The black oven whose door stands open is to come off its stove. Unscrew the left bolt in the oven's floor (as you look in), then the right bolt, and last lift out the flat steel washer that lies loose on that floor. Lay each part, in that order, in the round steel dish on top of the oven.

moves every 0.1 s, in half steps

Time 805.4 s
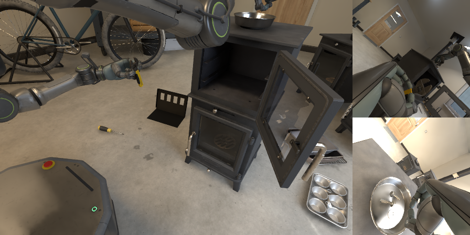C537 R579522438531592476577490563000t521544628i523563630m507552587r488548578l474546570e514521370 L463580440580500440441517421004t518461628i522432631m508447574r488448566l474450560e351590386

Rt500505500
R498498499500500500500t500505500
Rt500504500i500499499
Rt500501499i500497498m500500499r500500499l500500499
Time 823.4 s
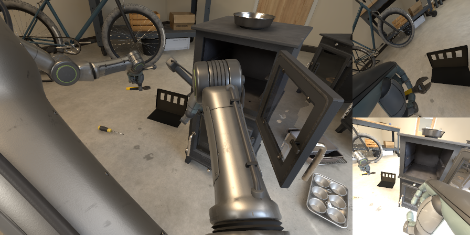C537 R513584365466591526560500580011t521535628i521576630m508552589r488548578l474546571e512559247 L450641512500600500525500403004t520462629i522433630m508447574r488448566l474450560e389578431

R498552499e500558504 L498552499e503552503
R498550499e501556503 L498550499e503552503
R498552499e499558504 L498552499e503550503
R498550499e499558504 L498550499e503550503
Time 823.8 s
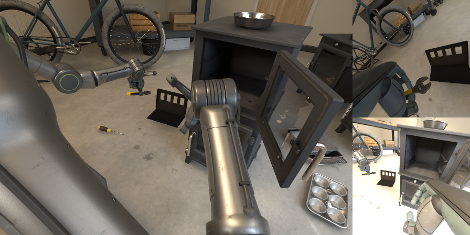C537 R513593365466590526560500580011t521535628i521576630m508552589r488548578l474546571e512568247 L450650512500600500525500403004t520462629i522433630m508447574r488448566l474450560e389586431

R498550499e499558504 L498550499e503550503
R500550500e501556503 L500548500e503550503
R500550500e501556503 L500548500e503552503
R500554500e499560504 L500554500e503552503
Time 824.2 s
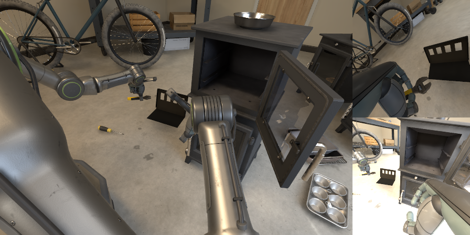C537 R513601365466590526560500580011t521535628i521576630m508552589r488548578l474546571e512577247 L450658512500600500525500403004t520462629i522433630m508447574r488448566l474450560e389595431

R498554499e499560504 L498554499e503552503
R498550499e501556503 L498550499e501552503
R498548499e501554503 L498548499e501552503
R498548499e501556503 L498548499e501552503
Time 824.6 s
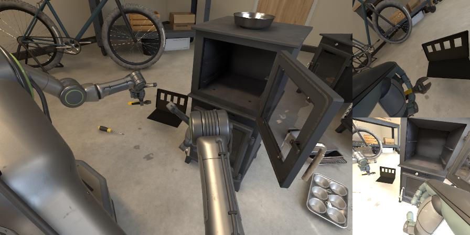C537 R513610365466590526560500580011t521535628i521576630m508552589r488548578l474546571e512585247 L450667512500600500525500403004t520462629i522433630m508447574r488448566l474450560e389603431

R498550499e499558502 L498550499e503550503
R498552499e499558504 L500550500e503550503
R498552499e499558502 L500550500e503550503
R498552499e499558502 L500550500e503552503
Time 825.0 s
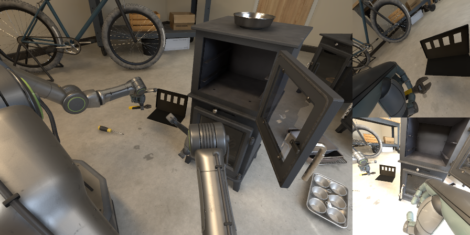C537 R513618365466590526560500580011t521535628i521576630m508552589r488548578l474546571e512594247 L450675512500600500525500403004t520462629i522433630m508447574r488448566l474450560e390612432

R498552499e501558503 L498550499e501554503
R498554499e499560502 L498554499e501554503
R500554500e499560502 L498554499e501554503
R500552500e501558503 L500552500e501552503
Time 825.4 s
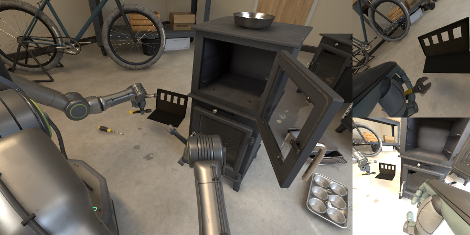C537 R513627365466590526560500580011t521535628i521576630m508552589r488548578l474546571e512602247 L450684512500600500525500403004t520462629i522433630m508447574r488448566l474450560e389621432

R500554500e499560502 L500552500e503552503
R498550499e501558503 L500550500e501552503
R498552499e499560502 L498552499e502552501
R498552499e499558502 L498552499e502552501
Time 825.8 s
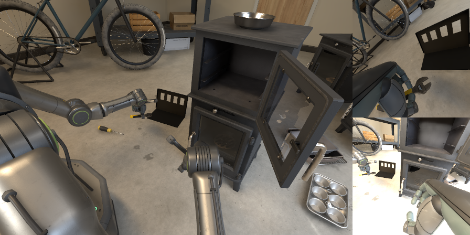C537 R513636365466590526560500580011t521535628i521576630m508552589r488548578l474546571e512611247 L450693513500600500525500403004t520462629i522433630m508447574r488448566l474450560e390629432

R498554499e497560503 L498552499e502552501
R500550500e501556503 L500550500e502552501
R500550500e501556503 L500550500e502552501
R500550500e501556503 L500550500e502552501
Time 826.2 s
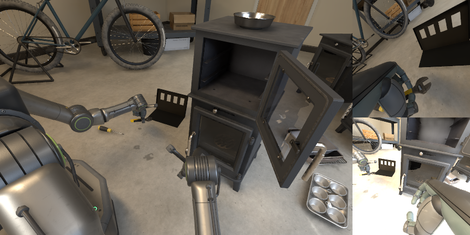C537 R513644365466590526560500580011t521535628i521576630m508552589r488548578l474546571e512620247 L450701512500600500525500403004t520462629i522433630m508447574r488448566l474450560e390638432

R498552499e499558502 L500552500e502552501
R498554499e499560502 L500552500e502552501
R498554499e497560501 L500552500e502554501
R498552499e499558502 L500550500e502554501
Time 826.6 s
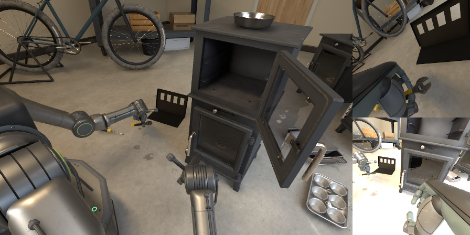C537 R513653365466590526560500580011t521535628i521576630m508552589r488548578l474546571e512628247 L450710513500600500525500403004t520462629i522433630m508447574r488448566l474450560e390647432

R500550500e501556503 L500550500e502554501
R500546500e506550502 L498546499e500554500
R500538500e508544501 L498538499e500554500
R498530499e508534501 L498530499e500544500
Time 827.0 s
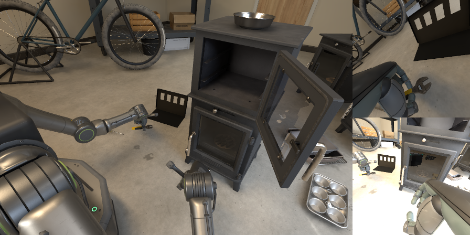C537 R513661365466591526560500580011t521535628i521576630m508552589r488548578l474546571e513636247 L450718512500600500525500403004t520462629i522433630m508447574r488448566l474450560e389655432

R498520499e504526501 L500520500e502530501
R498512499 L500512500e502514501
Le502504501
hold
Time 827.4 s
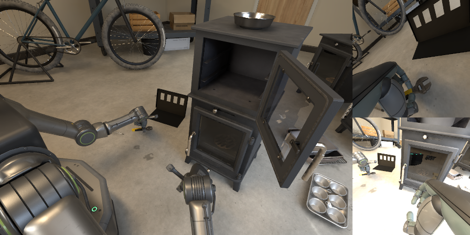C537 R513664365466591526560500580011t521535628i521576630m508552589r488548578l474546571e514639247 L450721512500600500525500403004t520462629i522433630m508447574r488448566l474450560e389659431

hold
hold
L500506500500506500500
L500514500500510500500
L500522500500514500500
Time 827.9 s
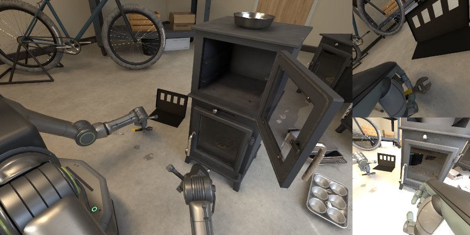C537 R513664365466591526560500580011t521535628i521576630m508552589r488548578l474546571e513639247 L450722513500600500523500403004t520462629i522433630m508447574r488448566l474450560e389660431

L500524500500514500500
L499524502500514500500
L499524502500514500500
hold
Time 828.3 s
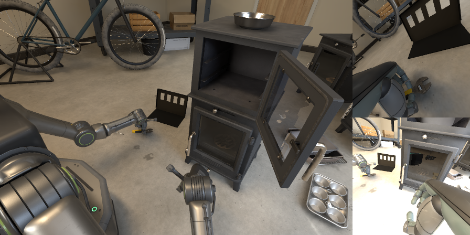C537 R513664365466591526560500580011t521535628i521576630m508552589r488548578l474546571e513639247 L450726513500600500515500401004t520462629i522433630m508447574r488448566l474450560e388661431

L500508500
hold
hold
hold
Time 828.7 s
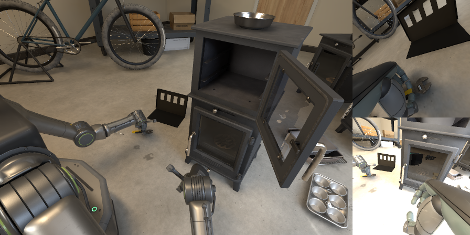C537 R513664365466591526560500580011t521535628i521576630m508552589r488548578l474546571e513639247 L450727513500600500513500401004t520462629i522433630m508447574r488448566l474450560e387661431

hold
hold
hold
L502496501
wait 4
L499498502
L499502502t503476485i505523483
L497508501
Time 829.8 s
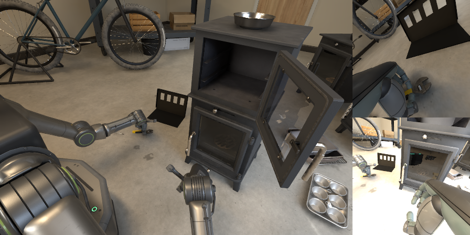C537 R513664365466590526560500580011t521535628i521576630m508552589r488548578l474546571e513639247 L450727513500600500513500401004t520462629i522433630m508447574r488448566l474450560e388661431

L498510499
L498512499
L500510500
L500510500
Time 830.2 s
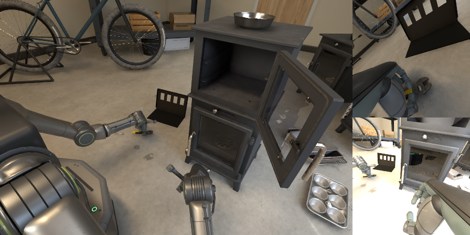C537 R513664365466591526560500580011t521535628i521576630m508552589r488548578l474546571e513639247 L450730513500600500513500401004t520461628i522433631m508447574r488448566l474450560e388660432

L500510500
L500510500
L500498500
hold
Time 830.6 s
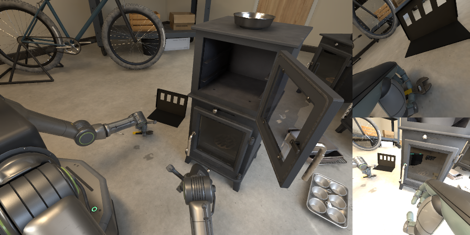C537 R513664365466590526560500580011t521535628i521576630m508552589r488548578l474546571e513639247 L450730513500600500513500401004t520462628i522433630m508447574r488448566l474450560e388660432

hold
hold
hold
hold
Lt503478488i504521485
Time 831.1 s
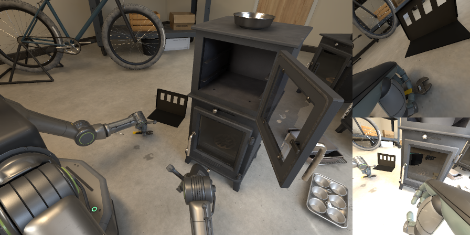C537 R513664365466590526560500580011t521535628i521576630m508552589r488548578l474546571e513639247 L450730513500600500513500401004t520462628i522433630m508447574r488448566l474450560e388660432

L499498497t501489495i501510494
Lt500501500i500501500
Li501500500
Lt500501500i501499500
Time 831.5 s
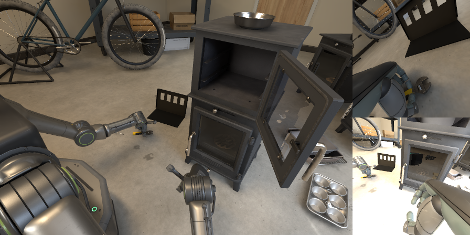C537 R513664365466591526560500580011t521535628i521576630m508552589r488548578l474546571e513639247 L450730513500600500513500401006t520463629i522432631m508447574r488448566l474450560e388660432

L500498500t500501500i500499500
Lt500502499i500498499
Lt500506500i499493500m500501502r500501502l500501502
Lt500507499i498488499m500501507r500500504
Lt500505500i498491500m500502509r500502504l501502506
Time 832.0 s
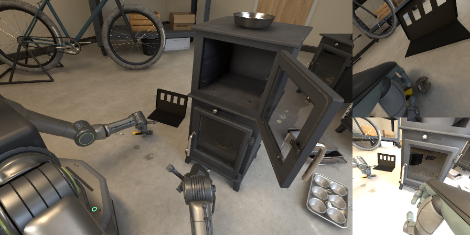C537 R513664365466591526560500580011t521535628i521576630m508552589r488548578l474546571e513639247 L450730513500600500513500401017t520470628i521422630m508448579r488449569l474451562e388660432

Lt500501500m500501509r500502508l501501504
Lt501498501m500500506r500502505l501503504
Lm500499504r500499504l501502504
Lt500498500r500500502
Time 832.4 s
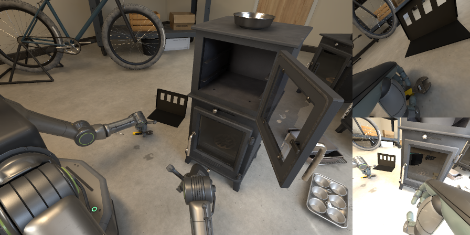C537 R513664365466590526560500580011t521535628i521576630m508552589r488548578l474546571e513639247 L450730513500600500513500401017t521469629i520420630m508448587r488451576l475455568e388660432

Lr500501503
Lm500500501l500499501
Ll500499501
Ll500499501
hold
L500494500
L500480500
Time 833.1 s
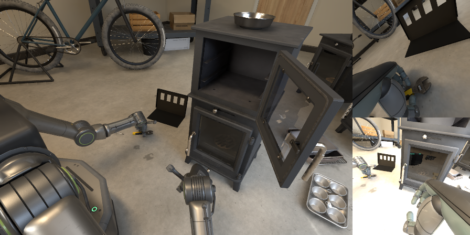C537 R513664365466590526560500580011t521535628i521576630m508552589r488548578l474546571e513639247 L450730513500600500513500401016t520468628i520420630m508448588r488452578l475454570e388660432

L500462500
L500440500
L498430499
L500444500
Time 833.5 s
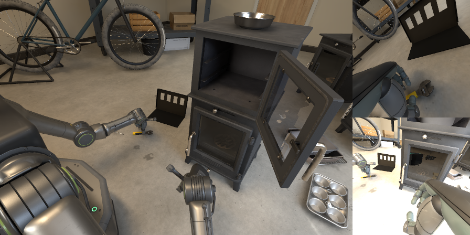C537 R513664365466590526560500580011t521535628i521576630m508552589r488548578l474546571e513639247 L450723513500600500513500401016t520468628i520420630m508448588r488452578l475454570e387661431

hold
hold
L500496500
hold
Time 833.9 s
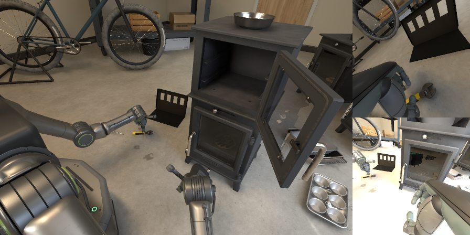C537 R513664365466590526560500580011t521535628i521576630m508552589r488548578l474546571e513639247 L450719513500600500513500401016t520468628i520420630m508448588r488452578l475454570e387661431

hold
Lt508496502i499494503m500500503r500500501
Lt535479502i499469510m499496525r500502510l500501503
Lt553457491i503439504m497455558r497485546l499498523
Lt548439474i509425485m497391543r492431562l488465551
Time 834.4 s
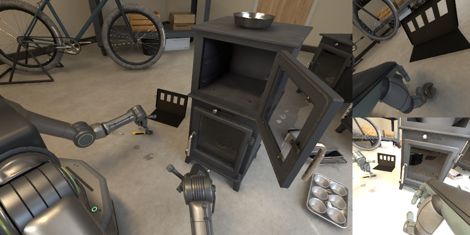C537 R513664365466591526560500580011t521535628i521576630m508552589r488548578l474546571e513639247 L450719513500600500513500401017t555449631i519386640m506441621r488454596l474455578e387661431

Lt519433460i512444476m498382507r491380526l479413536
Lt489448467i508478486m502423478l479409506
Lt489474481i504492492r499450478l485443482
Lt491493497i499504504m501499499l497486491
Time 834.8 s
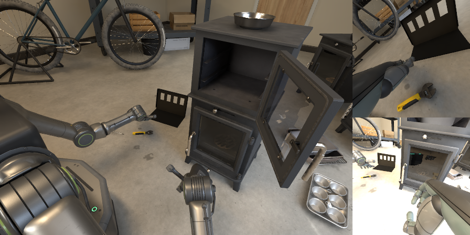C537 R513664365466590526560500580011t521535628i521576630m508552589r488548578l474546571e513639247 L450719513500600500513500401032t571379589i531333619m505324628r479335624l452362609e387661431

Lt498512509i492532524m499537520r501516511l499501501
Lt490529516i489573535m499591514r503568520l505532517
Lt478545512i492594523m502613468r507608486l516577503
Lt463553498i498572506m503579444r508593447l520584470
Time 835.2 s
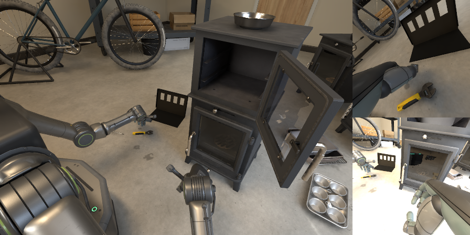C537 R513664365466590526560500580011t521535628i521576630m508552589r488548578l474546571e513639247 L450719513500600500513500401000t558406605i519401653m504419639r483408640l460400624e387661431

Lt470540492i501535497r505545444l513555448
Lt481522494i500510498l508516464
Lt491509498m500501493r500502492l504502488
Lt495504498i500503499m500500495r500500494l501500495
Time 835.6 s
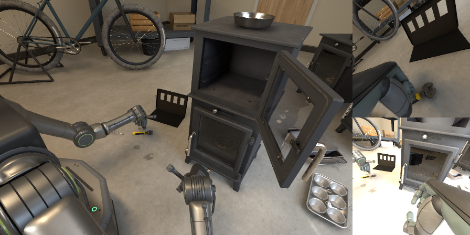C537 R513664365466590526560500580011t521535628i521576630m508552589r488548578l474546571e513639247 L450719513500600500513500401000t527445598i520437650m507448592r488453584l473455575e387662431

L497488514502502501500i500504499r500499495
L492476533501506503500t499501498i501504499r500499496l500499497
L488472549506514507500
L486478553509524510500
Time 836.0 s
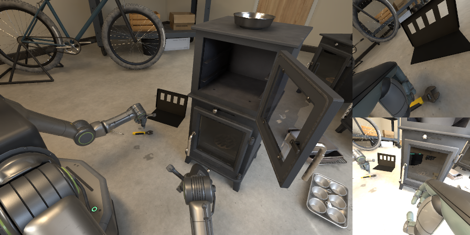C537 R513664365466590526560500580011t521535628i521576630m508552589r488548578l474546571e513639247 L449717517498600501510501401000t525448595i521442649m507448589r488452579l473454571e386660434

L487490551515532512500i500501500
L486496553517536513500
L486498553518538515500
L487498551518540515500
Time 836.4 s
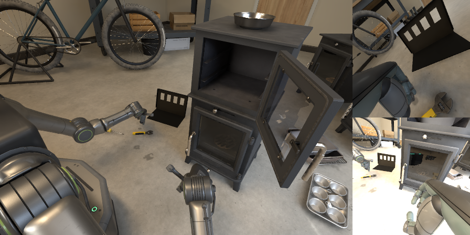C537 R513664365466590526560500580011t521535628i521576630m508552589r488548578l474546571e513639247 L447716526492599510491509401000t525448595i521443648m507448589r488452578l473454571e384659437

L487498551518540515500
L487498551518540513500
L487500551518540513500
L486500553518538513500
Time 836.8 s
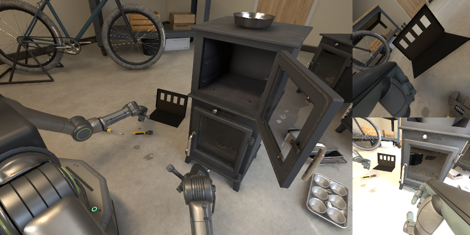C537 R513664365466591526560500580011t521535628i521576630m508552589r488548578l474546571e513639247 L445715534487597521469516407000t525448595i521443648m507448589r488452578l473454571e381659440

L485498552518538513500
L485498550518538513500
L487498544517534513500
L488500536513528511500
